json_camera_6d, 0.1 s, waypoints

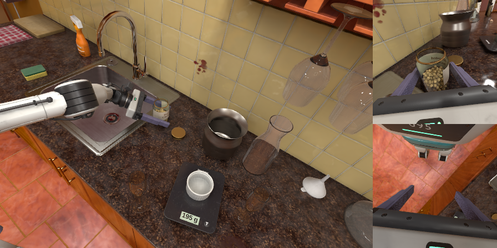R -306 209 269, -12 67 73, 9 -72 68, 128. L -85 -36 906, 88 33 35, 0 73 -68, 92. Camera 677, 12 -68 -73
{"right": {"position": [-0.306, 0.209, 0.269], "rotation": [-0.989, -0.146, -0.025, 0.089, -0.723, 0.685], "gripper": 0.128}, "left": {"position": [-0.085, -0.036, 0.906], "rotation": [0.481, -0.599, -0.641, -0.004, 0.729, -0.685], "gripper": 0.092}}

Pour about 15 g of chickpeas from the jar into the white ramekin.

{"right": {"position": [-0.306, 0.209, 0.269], "rotation": [-0.989, -0.146, -0.025, 0.089, -0.723, 0.685], "gripper": 0.128}, "left": {"position": [-0.084, -0.036, 0.906], "rotation": [0.477, -0.602, -0.641, 0.002, 0.730, -0.684], "gripper": 0.088}}
